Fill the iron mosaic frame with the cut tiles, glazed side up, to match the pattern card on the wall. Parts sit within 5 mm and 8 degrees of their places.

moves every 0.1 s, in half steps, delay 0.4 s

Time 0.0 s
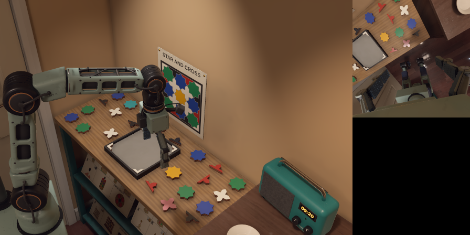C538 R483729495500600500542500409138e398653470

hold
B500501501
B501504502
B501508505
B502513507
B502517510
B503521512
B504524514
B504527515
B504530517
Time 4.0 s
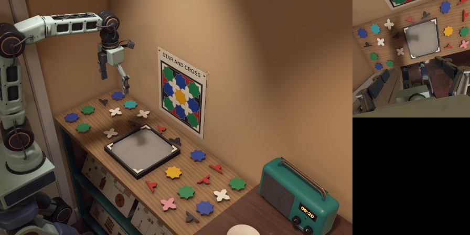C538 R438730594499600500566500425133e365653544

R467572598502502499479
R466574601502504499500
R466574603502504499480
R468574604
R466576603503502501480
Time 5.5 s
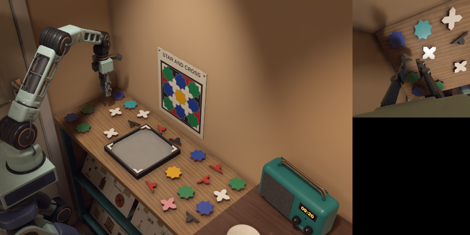C538 R413787668499600499561499421034e388678590

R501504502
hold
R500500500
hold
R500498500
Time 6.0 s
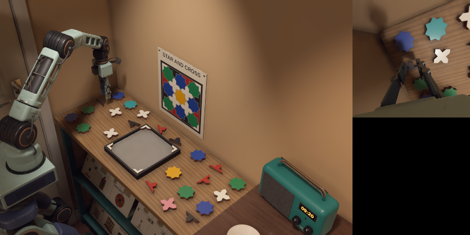C538 R411795674500600500560500420034e388686598

R499492498500496500500
R497486499500492500503
R493488499502480499500
R489494497501468497504
R485498494503452496500
R481500494505440497500
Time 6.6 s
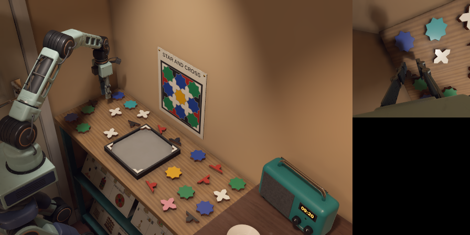C538 R411795674500600500561500421033e388685598

R480502493505430497500
R478500494507422496505
R477500495508422498500
R477498492506422499500
R477500492506422499500
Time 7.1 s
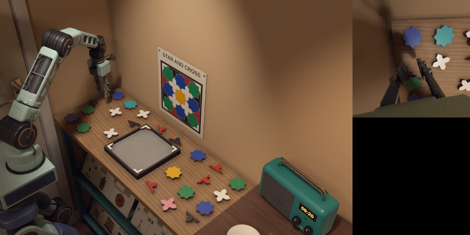C538 R407793673502600504589500454039e389681593

R478500494505428502505e533504477
R482502496505440502500e532508483
R484504495504454503500e524508489
R486508496501470502500
R494514497501482502500
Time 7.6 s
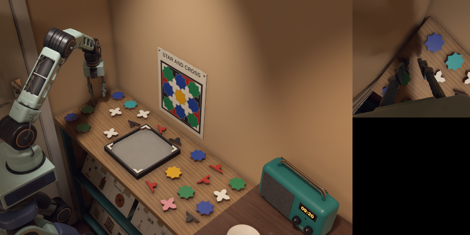C538 R401793671498599510598500520044e393679588

R496516500
R500510500500498500500
R500504500
hold
hold
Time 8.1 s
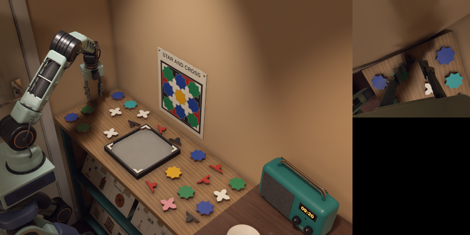C538 R397795670492599511582500557049e399681585

R499510498
R499522498500502500500
R498526501
R498524501
R500518500
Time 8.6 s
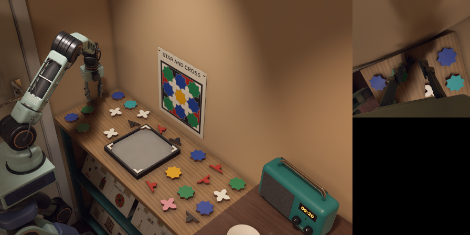C538 R397797670492599511582500557049e399682586

R502512499
hold
R500502500500500500477
hold
hold
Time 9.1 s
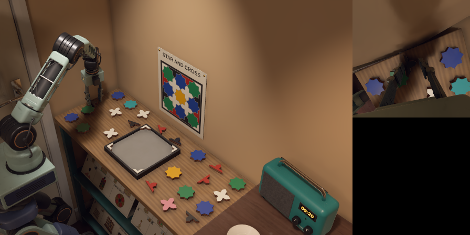C538 R397803670492599511583500556049e400684588

hold
hold
hold
R500498500
R500488500
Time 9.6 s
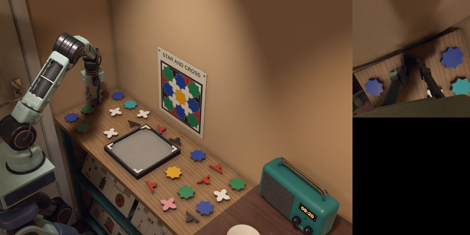C538 R397803670492599511583500556034e400684588

R502474499
R503462494500504500500
R507458484500506500500
R515462469500514500500
R526466452500526500500
R537474430498538501500
R547482410498548501500
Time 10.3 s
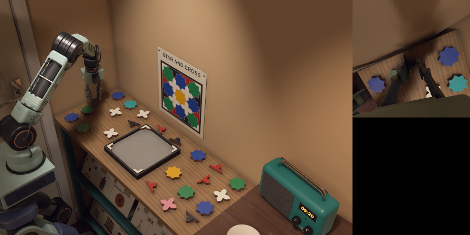C538 R397798669493599512583500555034e399681586

R554492399498554501500
R558498393498558501500
R560500389498562501500
R561500387498562501500
R561502387498562501500
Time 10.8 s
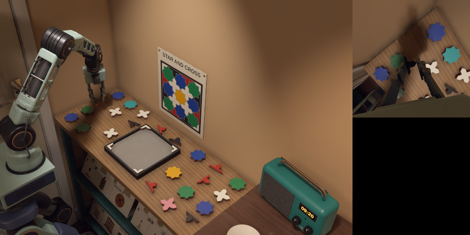C538 R406790654496599514596500529034e395670572

R560502389498562501500
R559502392497560499500
R556502394497556499500
R548508409499548498500
R539516426500536500500
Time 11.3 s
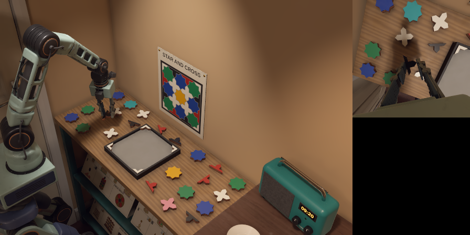C538 R424789620504599514594501466034e385659555

R528518448498524501500
R519518464497514499500
R509512484499506498500
R503508494
hold
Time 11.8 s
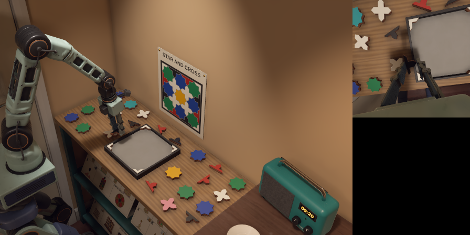C538 R436791597509599511572501430034e383658549

hold
R500500500
hold
hold
R503502501
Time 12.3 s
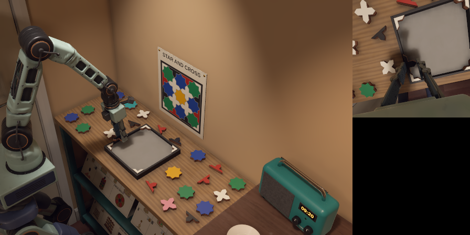C538 R439794592510599509567500425034e385659549

R504504503
R503508501
R501510502
R500508500
R500508500
hold
R500502500
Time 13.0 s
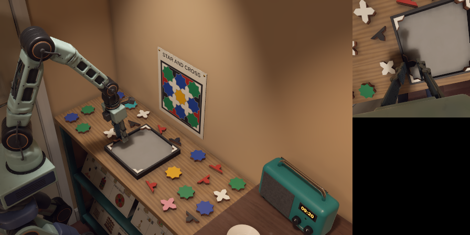C538 R440795592510599509567500426034e387659550

hold
hold
R500502500500502500510
R500502500500502500507
R500500500500500500500
hold
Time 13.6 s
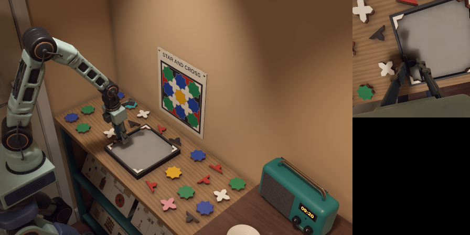C538 R440797592510599509567500426034e388660550

hold
hold
R498494501500502500500
R496482502500504500500
R496472505498512501503
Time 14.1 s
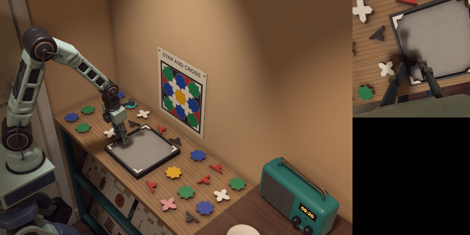C538 R440797592510599509566500425041e388660550

R493468508498524501500
R489474513499536503506
R485486518498550505500
R481498524498562505503
R479502525498566505500
R478500526499572507504
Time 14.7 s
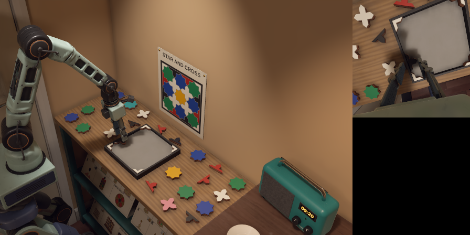C538 R439792593511599507559500419044e383658550

R478500526499574507500
R478500526501574506503
R477502524503572505500
R479502525503572505503
R479504525504568507500
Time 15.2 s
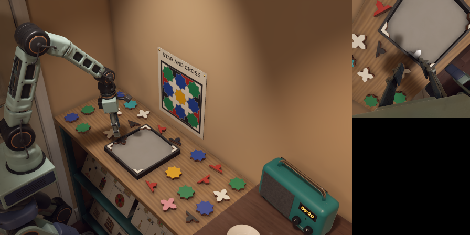C538 R434790599508600500504500400054e381658556

R481510524505560504504e507504512
R483514519504550503500
R487518514502536504500
R492518511501522502500
R497514506503512501500
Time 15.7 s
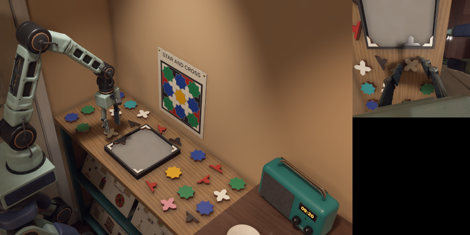C538 R427791607502600499436500424062e381660563

R496510502
R498506501500500500500
hold
hold
hold
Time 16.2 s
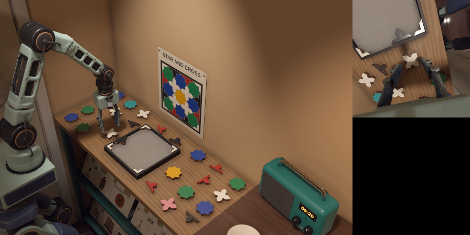C538 R425795610500600500418500442064e382661566

R502512499
R502524499
R502528499
R502526499
R500520500
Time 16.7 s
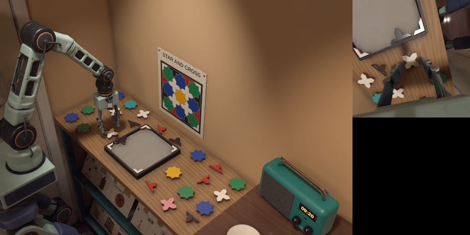C538 R424797610500600500418500442064e383662567

R500512500
hold
R500502500500500500476
R500500500
hold
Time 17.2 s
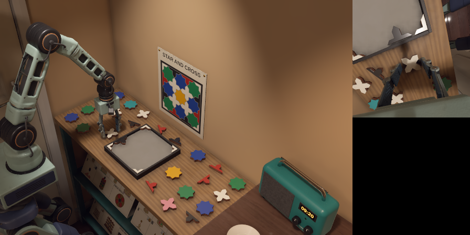C538 R425803610500600500418500442064e386664570

hold
hold
hold
R500498500
R500488500
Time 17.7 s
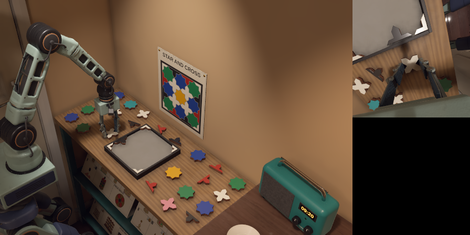C538 R425803610500600500418500442050e386664570

R502474499
R504464495500496500500
R508458489500492500500
R518458479500482500500
R530464467500468500500
R543476454500454500500
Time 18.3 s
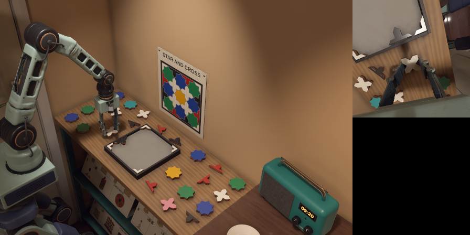C538 R425799610500600500419500442050e384663568

R555482442500442500500
R558492436500434500500
R561500432499432498500
R554510441499442498500
R545516450497454499500
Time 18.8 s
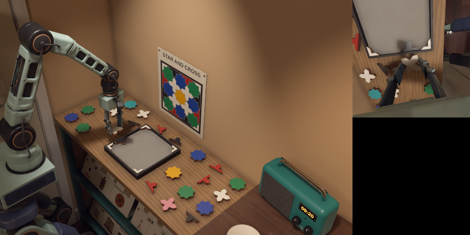C538 R435789599500600501444500417050e384659558

R534518466497468499500
R520516478499482498500
R509512488501492497500
R503508494
R502504499
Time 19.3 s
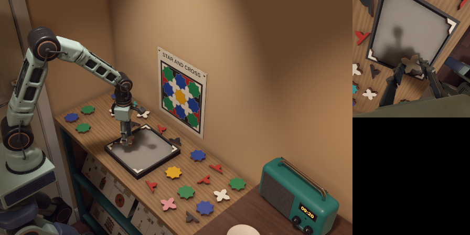C538 R447792585499600500488500401050e390661553

hold
hold
hold
R499504498
R501510497
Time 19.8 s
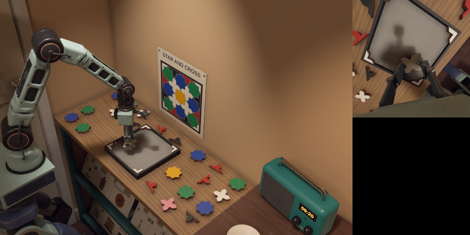C538 R450794583500600500494500400050e393662553

R501514497
R501516497
R500516500
R500516500
R500510500
R500506500
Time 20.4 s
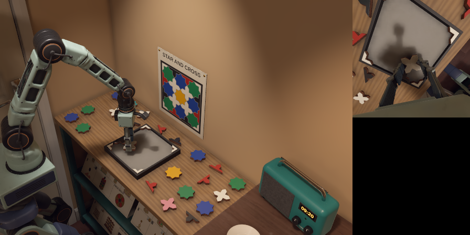C538 R450797582500600500494500400050e395663553

hold
hold
R500502500500500500510
R500502500500500500507
hold
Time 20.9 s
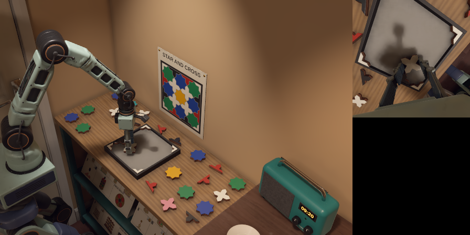C538 R450799582500600500494500400050e396664554

hold
R500492500
R501480502
R502468504
R506462506500498500500
R515466515500496500495
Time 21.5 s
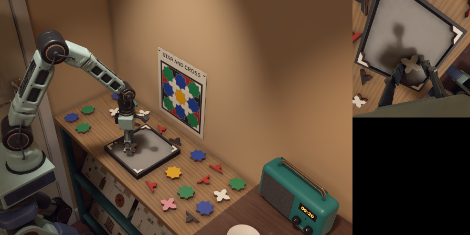C538 R450800582500600500494500400057e396664554

R526476527499494498500
R540490540499490498492
R554496552501486497500
R565500565501484497495e547534524
R572500572500482496500e552542528
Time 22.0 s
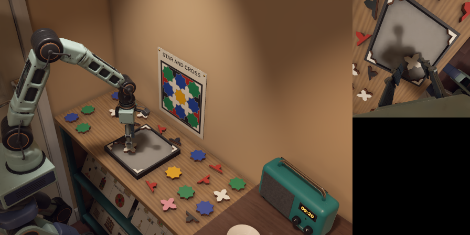C538 R451791584500600500496500400055e393662553

R574502573502480495495
R573504574502480495500
R566510566502484495495
R556516556502488495500
R544518542503490496500
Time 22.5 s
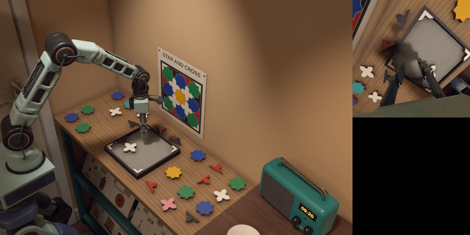C538 R469790601503600500511499401041e406673561

R530518529503494496500
R518514515
R509510509501498497500
hold
hold
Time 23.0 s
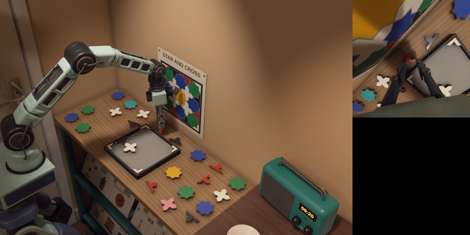C538 R484794617505600501524500403033e416685569

hold
R500500500
R500502500
R498512501
R497524499
